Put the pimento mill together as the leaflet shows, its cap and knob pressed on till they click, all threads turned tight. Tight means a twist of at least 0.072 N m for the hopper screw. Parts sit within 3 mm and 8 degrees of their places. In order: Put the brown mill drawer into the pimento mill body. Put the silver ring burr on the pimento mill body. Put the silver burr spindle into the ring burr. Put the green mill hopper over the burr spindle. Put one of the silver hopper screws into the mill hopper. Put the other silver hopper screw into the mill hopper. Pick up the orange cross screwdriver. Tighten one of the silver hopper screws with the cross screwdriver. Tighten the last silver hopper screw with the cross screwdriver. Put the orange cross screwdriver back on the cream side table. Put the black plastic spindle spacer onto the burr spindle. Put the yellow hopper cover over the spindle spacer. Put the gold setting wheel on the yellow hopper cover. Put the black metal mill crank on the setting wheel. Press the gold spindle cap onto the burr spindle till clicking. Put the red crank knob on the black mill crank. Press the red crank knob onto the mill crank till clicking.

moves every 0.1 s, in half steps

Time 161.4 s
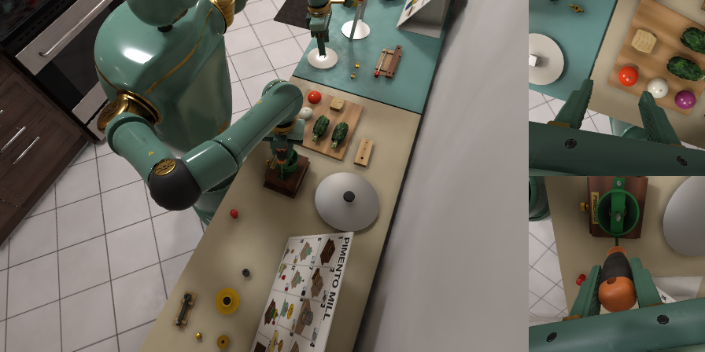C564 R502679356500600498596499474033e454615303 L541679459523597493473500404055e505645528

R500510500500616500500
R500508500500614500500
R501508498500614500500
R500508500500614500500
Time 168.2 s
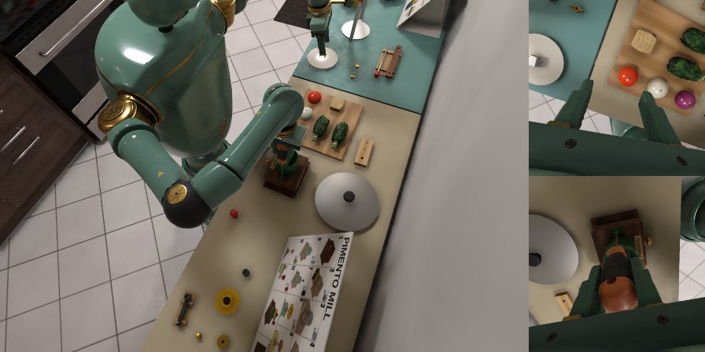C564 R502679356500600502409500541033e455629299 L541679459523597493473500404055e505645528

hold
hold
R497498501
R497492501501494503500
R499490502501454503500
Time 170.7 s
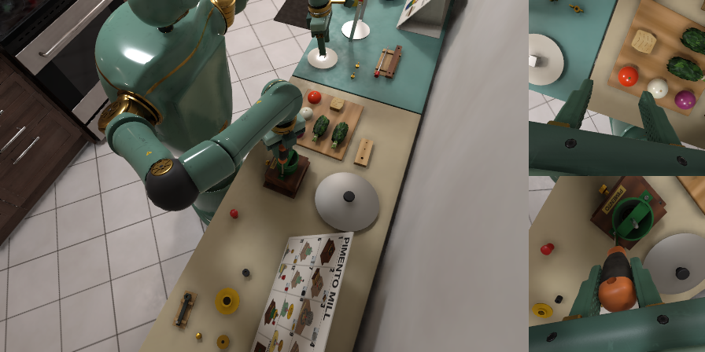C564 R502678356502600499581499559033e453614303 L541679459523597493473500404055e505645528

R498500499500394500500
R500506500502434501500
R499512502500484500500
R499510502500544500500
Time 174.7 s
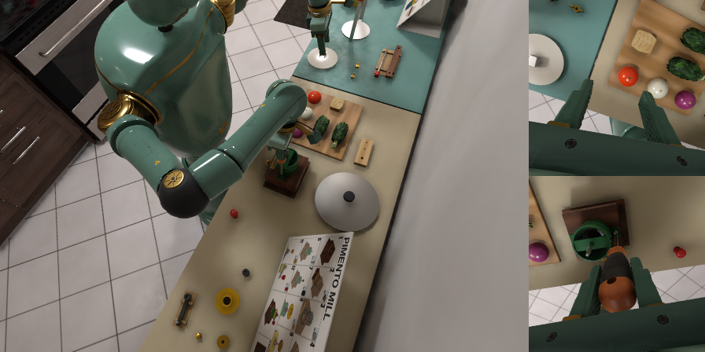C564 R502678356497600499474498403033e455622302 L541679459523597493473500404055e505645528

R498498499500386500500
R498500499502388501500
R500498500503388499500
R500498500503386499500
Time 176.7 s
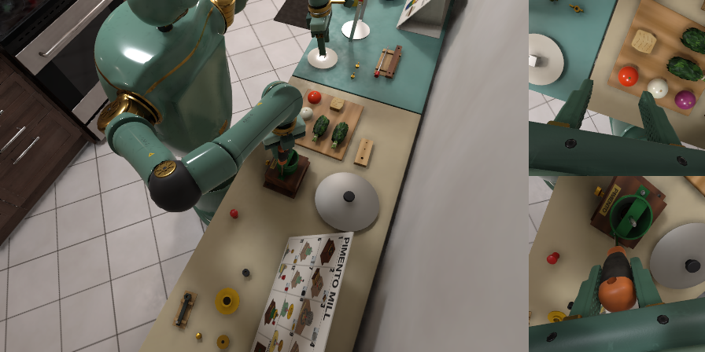C564 R502679356501600498596499526033e453616303 L541679459523597493473500404055e505645529

R500504500498616499500
R500504500498616499500
R498504499498616499500
R498504499498616499500
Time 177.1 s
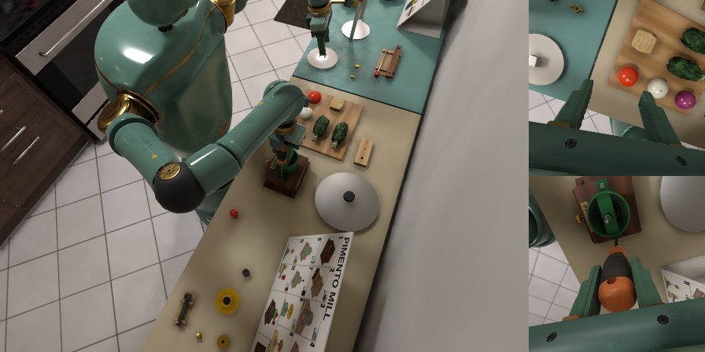C564 R502680356500600497583499445033e455618303 L541679459523597493473500404055e505645529

R498504499500616500500
R498504499500616500500
R500504500500616500500
R500504500499616502500
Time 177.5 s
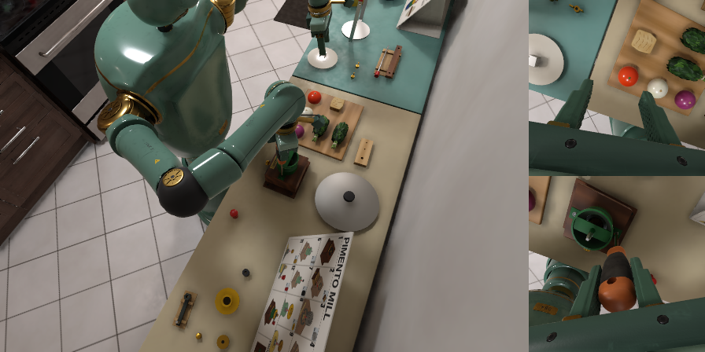C564 R502680356498600499512499401033e455621302 L541679459523597493473500404055e505645529

R500504500499616502500
R498504499499616502500
R498504499500616500500
R498504499499616502500
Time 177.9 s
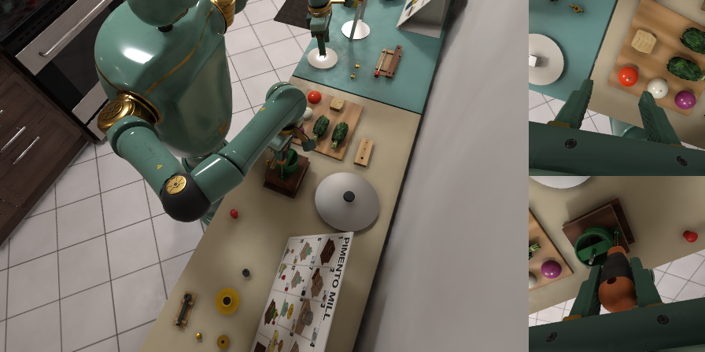C564 R502680356498600501433499426033e456625301 L541679459523597493473500404055e505645529

R498504499499616502500
R498504499499616502500
R498504499499616502500
R498504499499616502500
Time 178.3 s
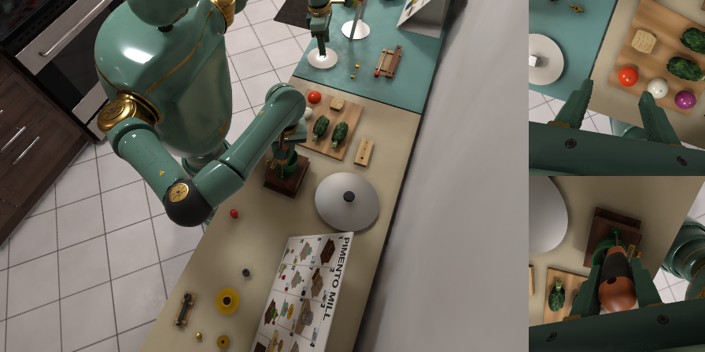C564 R502680356499600502400499502033e456629300 L541679459523597493473500404055e505645529

R498504499499608502500
R498504499500568500500
R497504501502526501500
hold
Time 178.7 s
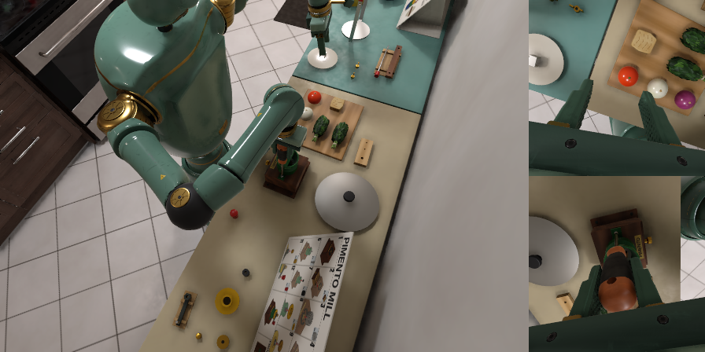C564 R502680356500600502409499542033e456632299 L541679459523597493473500404055e505645528

hold
R497498501
R497492501502492501500
R497490501502454501500
R499492502502412501500
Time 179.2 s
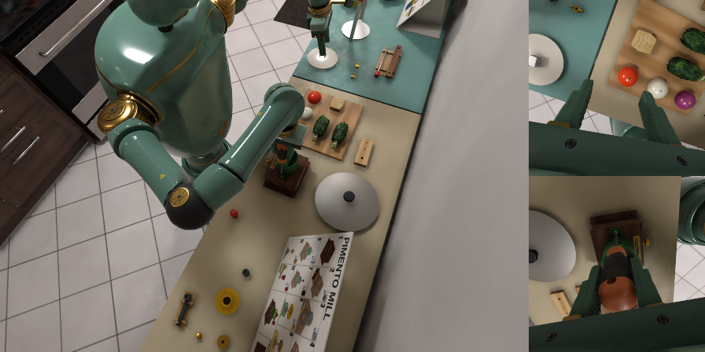C564 R502679356499600503404498528033e456631299 L541679459523597493473500404055e505645528

R500496500500390500500
R500498500500386500500
R500498500501386498500
R498498499501386498500
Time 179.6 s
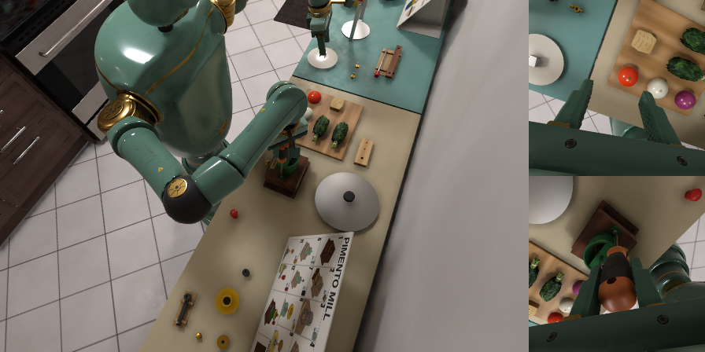C564 R502678356497600501415498447033e456626301 L541679459523597493473500404055e505645529

R498498499501386498500
R497498501500388500500
R499498502500388500500
R500498500500386500500
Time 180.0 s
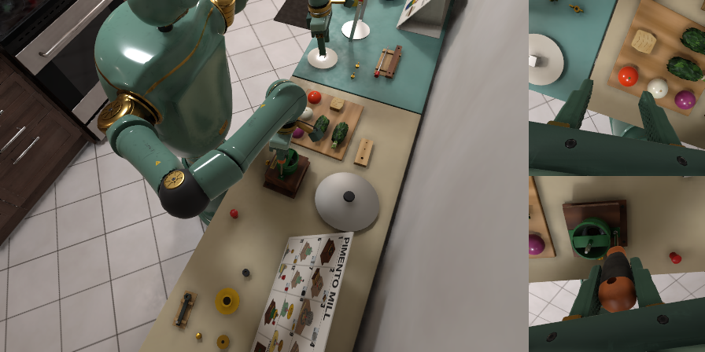C564 R502678356497600499484498401033e456621302 L541679459523597493473500404055e505645528

R500498500503386499500
R498498499503386499500
R498498499500386500500
R498500499500386500500
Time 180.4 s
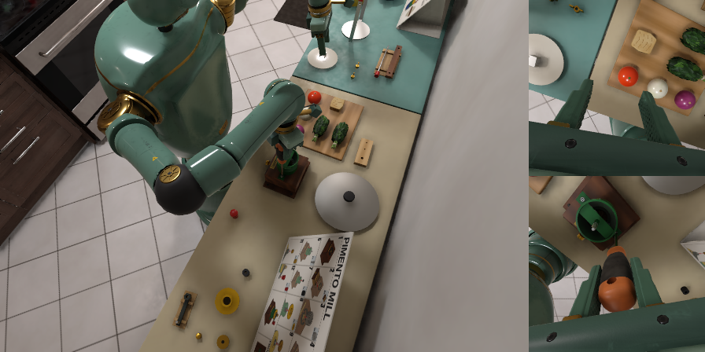C564 R502678356499600497564499424033e455618303 L541679459523597493473500404055e505645528

R500498500500386500500
R498498499500388500500
R500498500502386501500
R500498500502386501500
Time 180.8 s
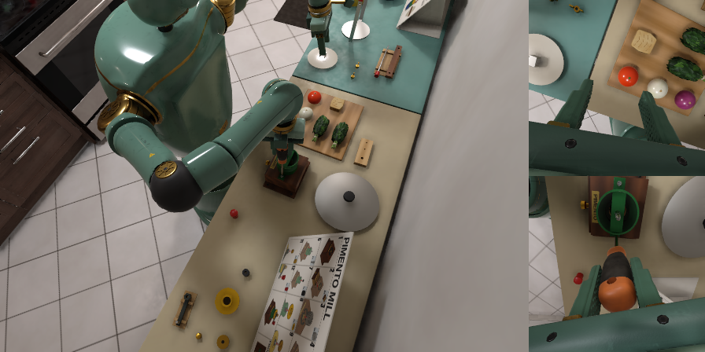C564 R502678356501600498600499499033e454616303 L541679459523597493473500404055e505645529

R500500500500386500500
R498500499500386500500
R497498501502386501500
R497498501502396501500
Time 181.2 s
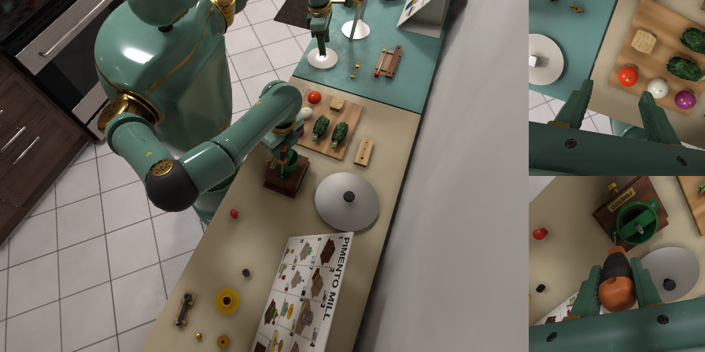C564 R502678356502600500566499575033e452614303 L541679459523597493473500404055e505645529

R500506500500434500500
R500512500500484500500
R500510500500544500500
R500504500498590499500
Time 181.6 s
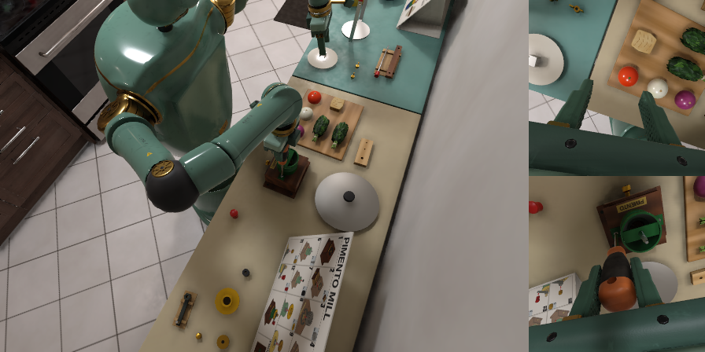C564 R502680356502600500555499584033e453615302 L541679459523597493473500404055e505645528

R500504500498610499500
R500504500500616500500
R498504499498616499500
R498504499498616499500
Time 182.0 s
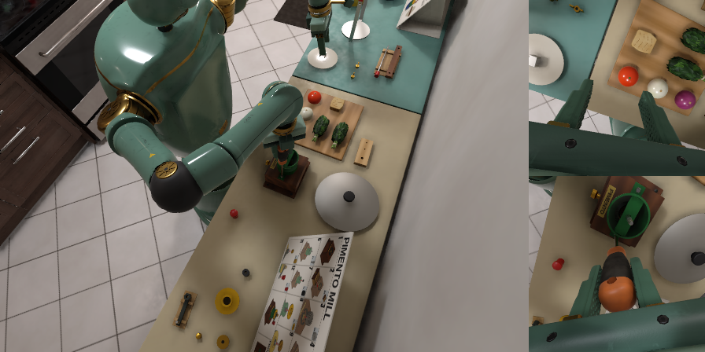C564 R502680356501600498599499516033e454616303 L541679459523597493473500404055e505645529

R498504499498616499500
R498504499498616499500
R498504499498616499500
R501504498500616500500
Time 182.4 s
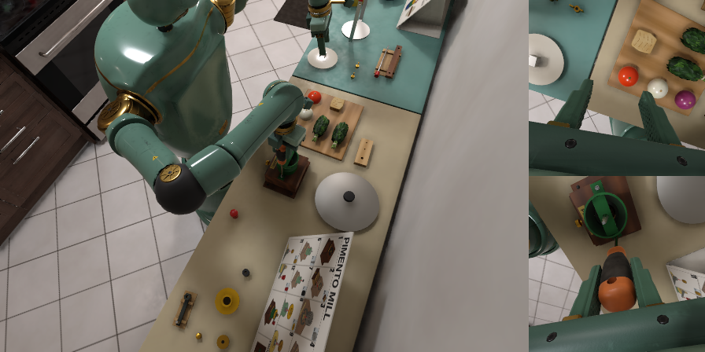C564 R502680356500600497577498436033e455619303 L541679459523597493473500404055e505645529

R501504498499616502500
R498504499499616502500
R498504499498616499500
R498504499497616501500
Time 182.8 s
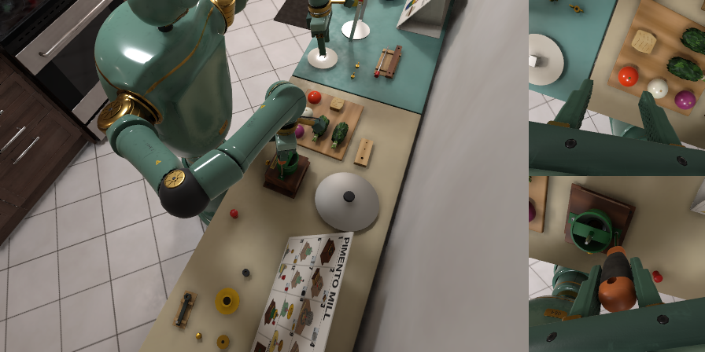C564 R502680356498600499502499400033e456622302 L541679459523597493473500404055e505645529

R498504499499616502500
R498504499499616502500
R498504499499616502500
R498504499499616502500
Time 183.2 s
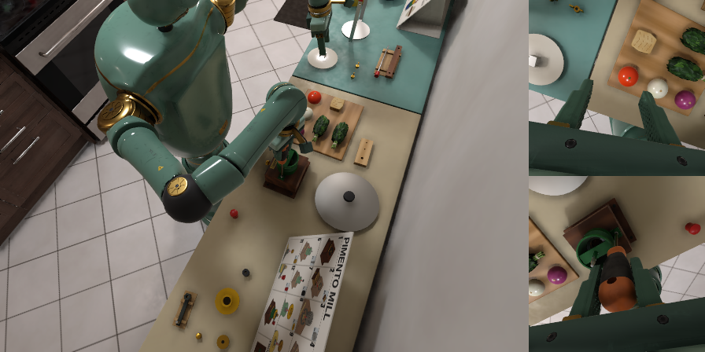C564 R502680356498600501426499433033e456626301 L541679459523597493473500404055e505645529

R498504499499616502500
R498504499499616502500
R498504499500616500500
R498504499500608500500
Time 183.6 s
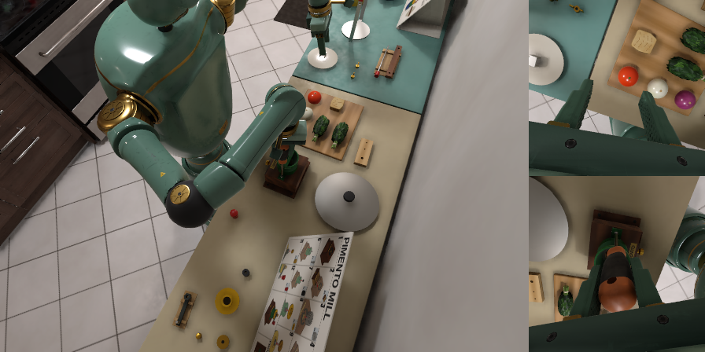C564 R502680356499600502401499513033e456631300 L541679459523597493473500404055e505645529

R498504499502568501500
R498504499502526501500
hold
hold
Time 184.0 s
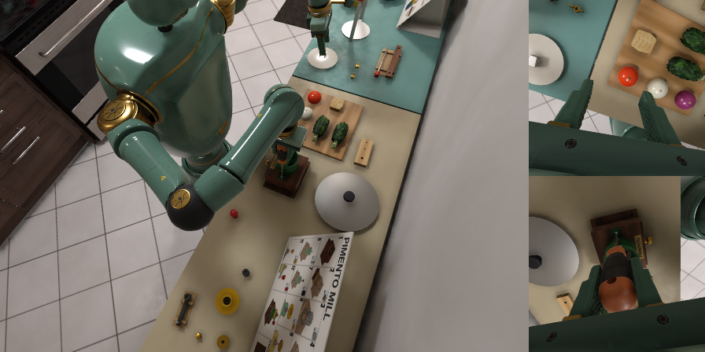C564 R502680356500600502409499542033e456633299 L541679459523597493473500404055e505645528

R499498502
R499492502501492503500
R499490502502454501500
R497492501502412501500
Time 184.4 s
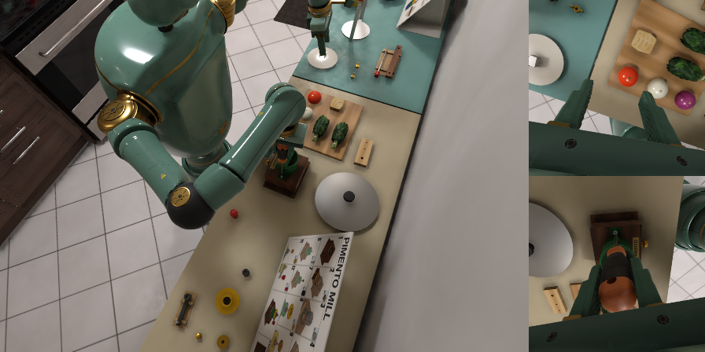C564 R502679356499600503402498519033e456631299 L541679459523597493473500404055e505645528

R498496499500390500500
R500496500501386498500
R499498502501388498500
R499498502501386498500
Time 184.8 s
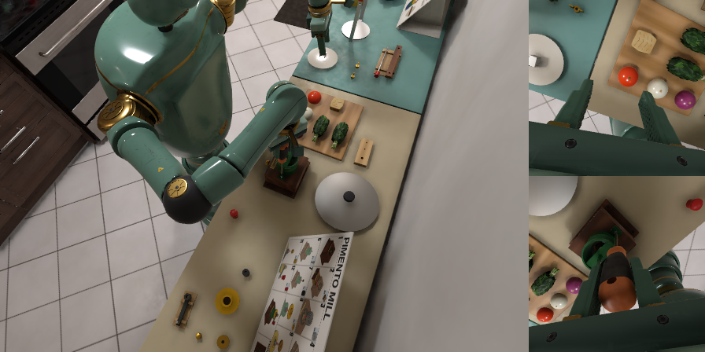C564 R502678356497600501421498438033e456626301 L541679459523597493473500404055e505645529

R498498499500386500500
R498498499500386500500
R498498499500386500500
R500498500502388501500
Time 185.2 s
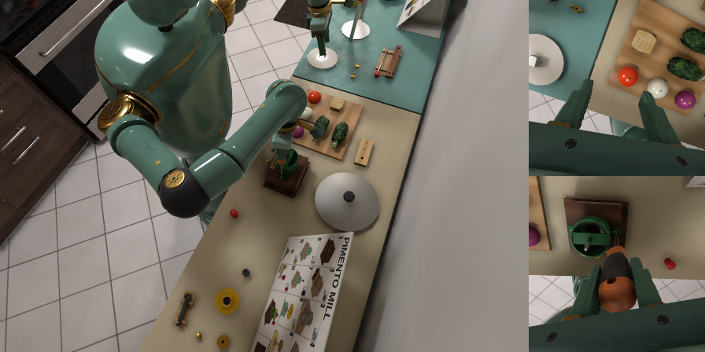C564 R502678356497600498495498400033e456622302 L541679459523597493473500404055e505645528

R499498502502388501500
R498500499501386498500
R498498499501386498500
R498498499502386501500
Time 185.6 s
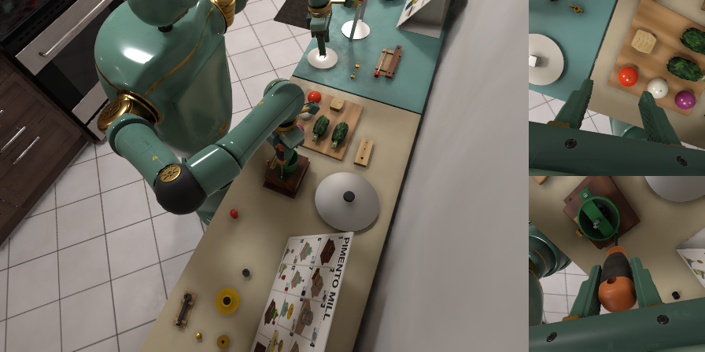C564 R502678356500600497572498431033e455618303 L541679459523597493473500404055e505645529

R500498500502386501500
R500498500500386500500
R498500499500388500500
R498498499500386500500
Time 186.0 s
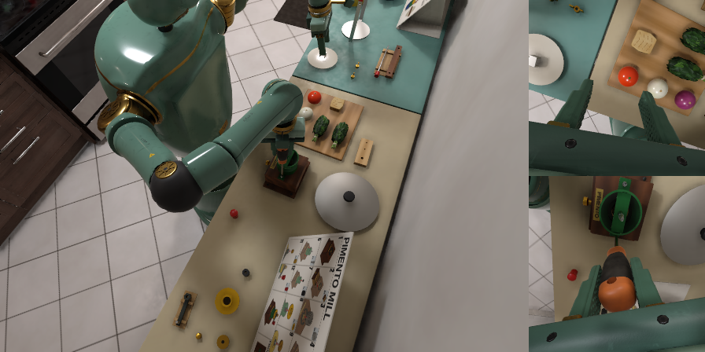C564 R502678356502600498600499509033e454616303 L541679459523597493473500404055e505645529

R500498500502386501500
R500498500502386501500
R500498500500386500500
R497500501500394500500
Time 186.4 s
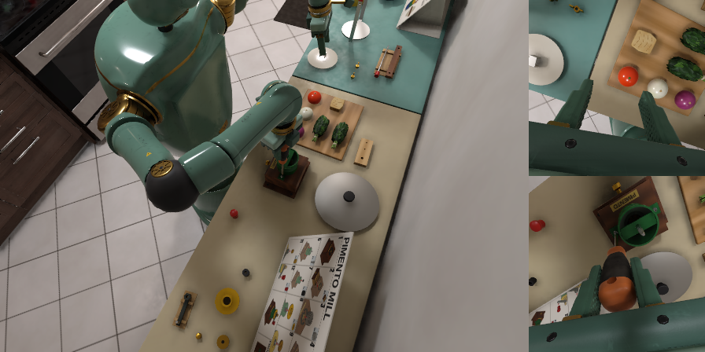C564 R502678356502600500559499581033e452615302 L541679459523597493473500404055e505645529

R499508502500434500500
R500514500500484500500
R498512499500538500500
R500506500500580500500
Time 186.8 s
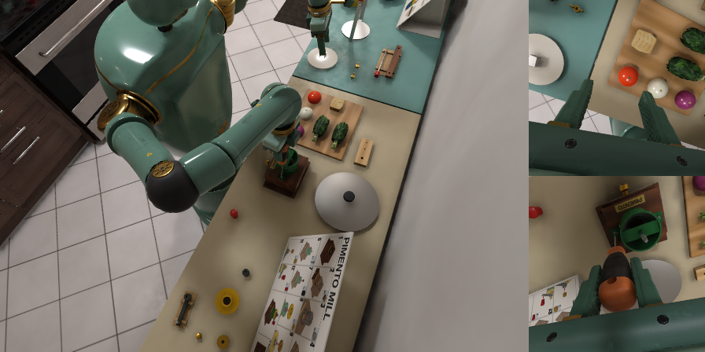C564 R502680356503600500560499580033e453615302 L541679459523597493473500404055e505645528

R500506500500598500500
R500506500500602500500
R498506499500602500500
R498506499498602499500
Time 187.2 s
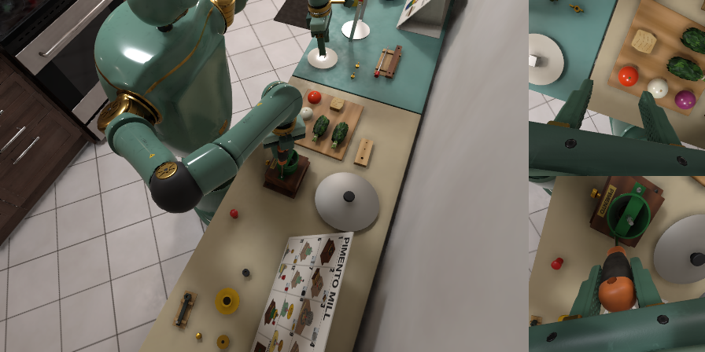C564 R502680356501600498598499518033e454617303 L541679459523597493473500404055e505645529

R500506500498602499500
R500506500500604500500
R498506499500604500500
R498506499500602500500
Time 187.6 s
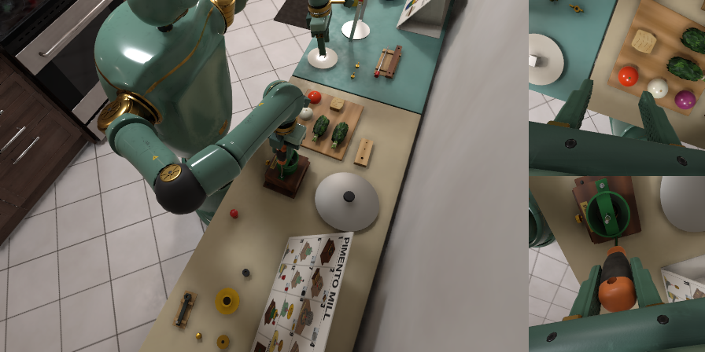C564 R502680356500600497584499446033e455618303 L541679459523597493473500404055e505645529

R498506499500602500500
R498506499500596500500
R498506499500560500500
R500506500499524502500
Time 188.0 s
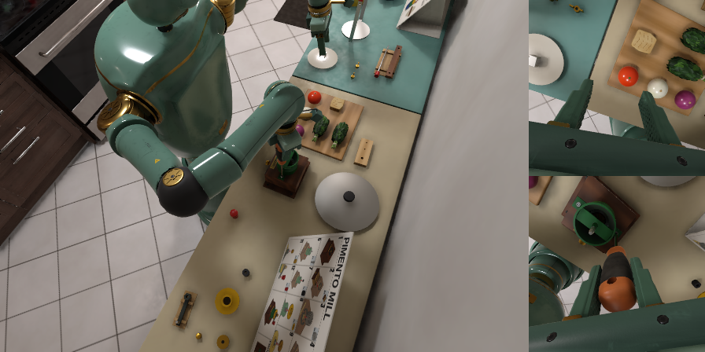C564 R502680356499600498544499410033e455621302 L541679459523597493473500404055e505645529

hold
R498506499
R499506497500508500500
R499506497500548500500
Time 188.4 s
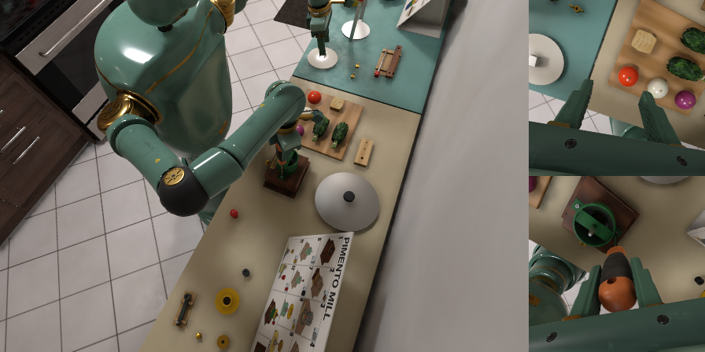C564 R502680356498600498537499407033e456621302 L541679459523597493473500404055e505645529

R499506497500592500500
R498506499500614500500
R498506499500612500500
R498506499500572500500
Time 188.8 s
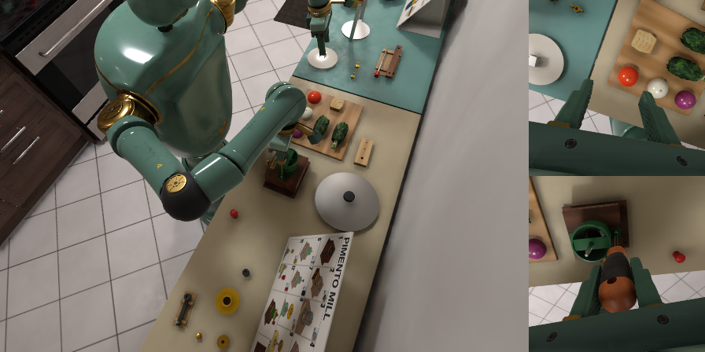C564 R502680356498600500464499407033e456624301 L541679459523597493473500404055e505645529

hold
hold
hold
R498484499
R498458499
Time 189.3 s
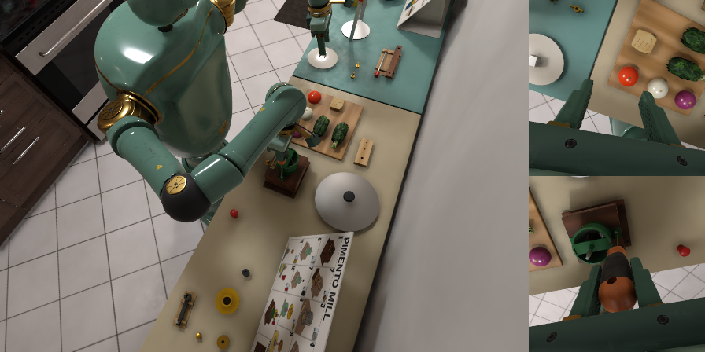C564 R502680356498600500459499409033e456625301 L542679459523597493473500404055e505645529

R498416504500500500500
R495396506501498498500
R496388507504494497500
R496382507504492496500
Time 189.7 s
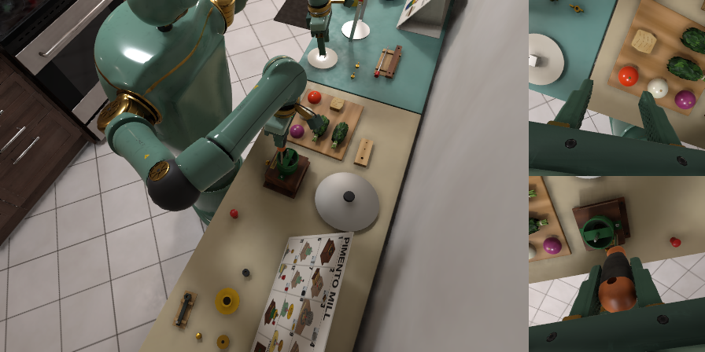C564 R501659357499600501461501408033e453613303 L541679459523597493473500404055e505645529

R494380512507488495500
R490380520510482489500
R490382529515470483500
R490390538519460476500 L497498496500504500500
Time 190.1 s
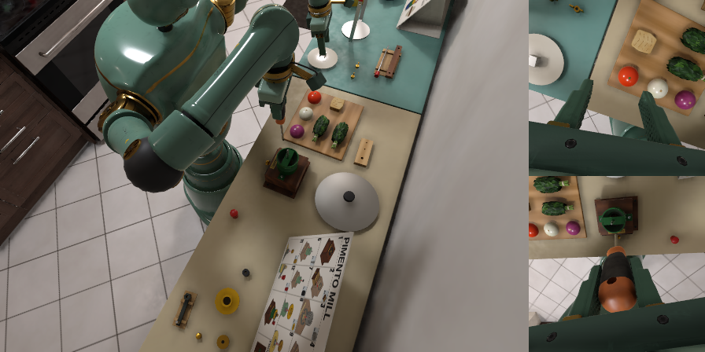C564 R500633361506599510476511404033e448601307 L541679459523597493473500404055e505645528

R493416546522450466500 L493492478498518504500
R497446555524442456500 L486486457498538508500
R505484556525438450500 L477478435496560512500
R515518555522438444500 L471472416494576512500
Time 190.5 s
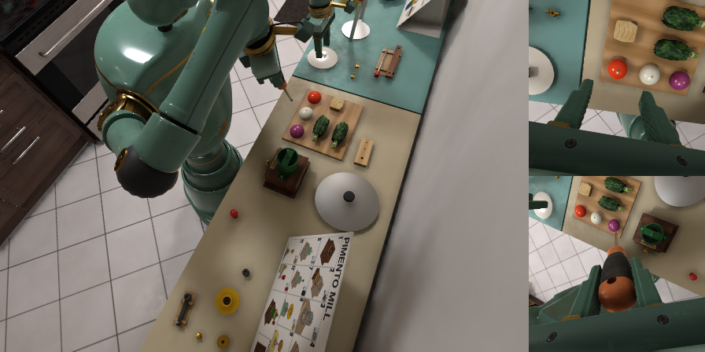C564 R499621372527591532523527406033e446605303 L538676451515598487448497415055e510645524

R526552551516444441500 L468470408488582510500
R532576548515448440500 L468468408485584508500
R534594544510456445500 L467468409481584506500
R532606534507466450500 L468468408476584503500e541512438
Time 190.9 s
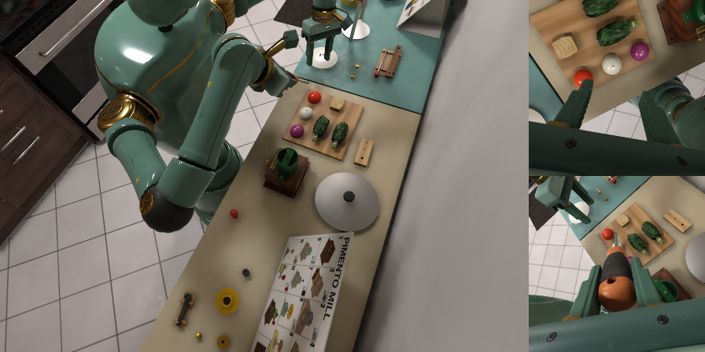C564 R506635382546571554566515426033e448626295 L531670431497596474408487463055e520645511

R523612525506476462500 L468466408472582502500
R515610519505482473500 L467466407469580500500
R510590512502490483500 L466466409463578497500
R504566506500496491500 L466466411461576494500
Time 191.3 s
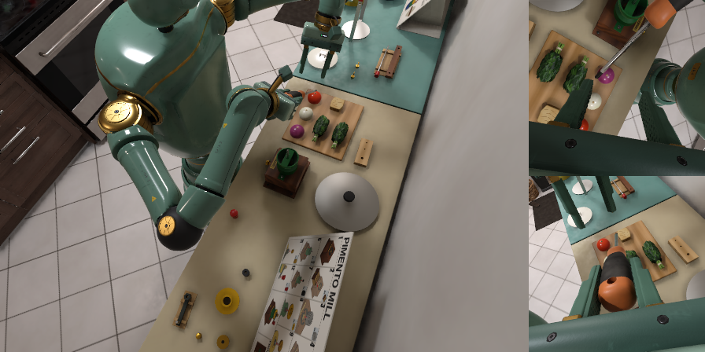C564 R511657386552558563577501436033e447645292 L524662411477589462404486526055e528647496

R498536504 L473470421463566493500
L475478434467552494500
L479500453479530496500
R499500502500498500500 L482522473492510498500
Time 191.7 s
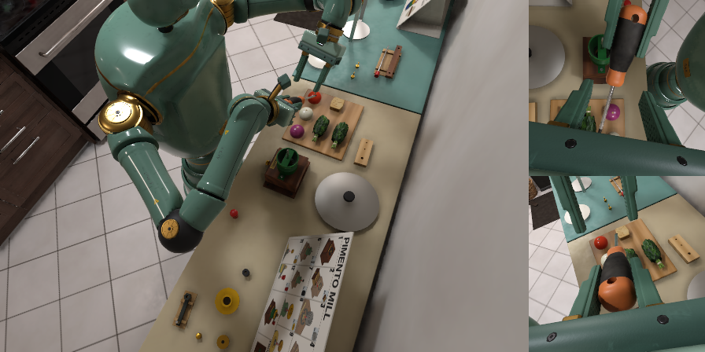C564 R511661387552558563577499436033e447647292 L519659396464581455422500562055e531650484

L483532480
L483534480
L485534481500500500500
R498498499503500499500 L486530484
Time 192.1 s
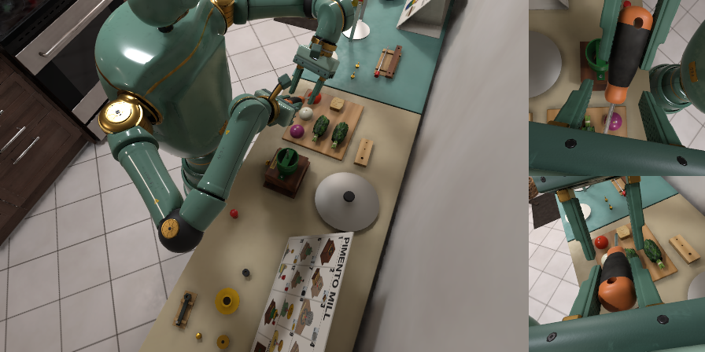C564 R511661387552558563578499437033e447648292 L515666392463581454422500563055e531654482

L491516491
hold
L497500501
hold
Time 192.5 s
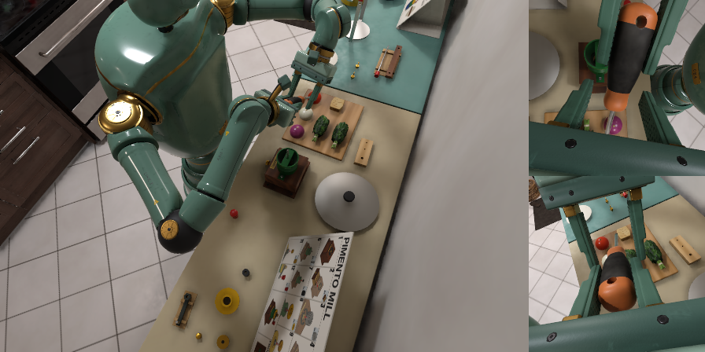C564 R511661387552557564578500437033e446648291 L514668391463581454422500563055e531656481

L500500500500500500460
L500498500500500500460
L499498502500500500460
L497498501500500500474
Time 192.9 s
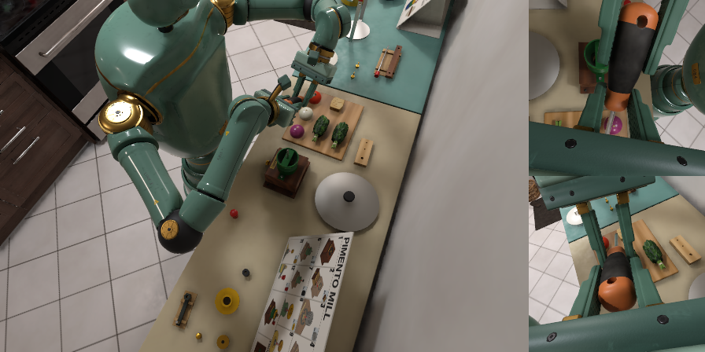C564 R511661387552557564578500437033e446648291 L514668391464581454422500563026e531656481

hold
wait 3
R500500500498500499528
hold
hold
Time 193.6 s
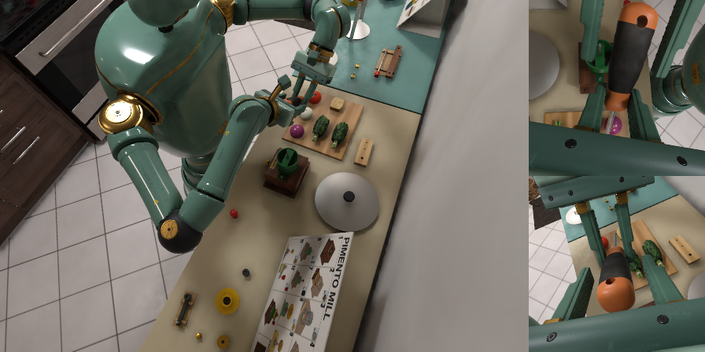C564 R511661387552557564578499437061e446648291 L514668391463581454422500563026e531656481

hold
R494492495
R484482483
R472472470
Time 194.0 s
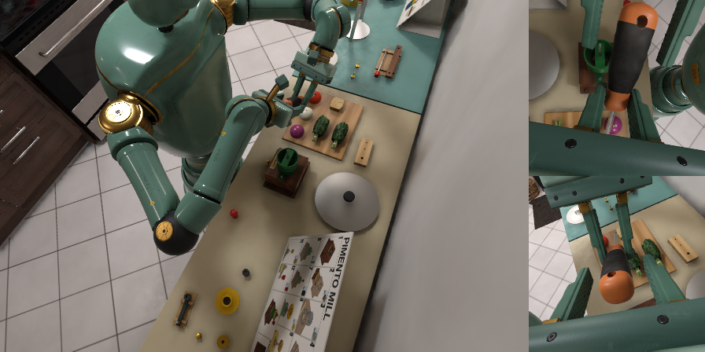C564 R509659384552557563578499437061e445647290 L514668391463581454422500563026e531656481

R466464460
R468464461e452478476
R473470469
R483480480
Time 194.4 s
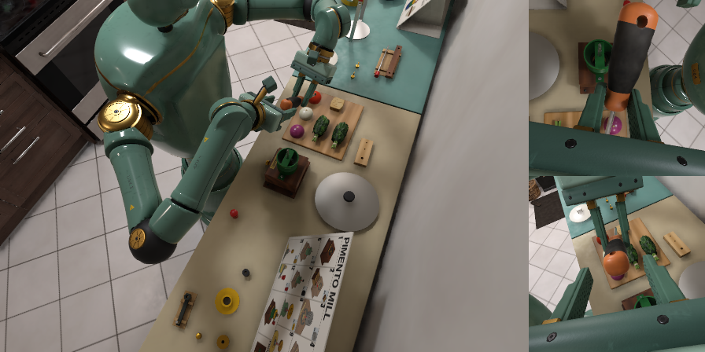C564 R502652377552557563578499437061e435643285 L514668391463581454422500563026e531656481

R493490492
R498498499
hold
hold
hold
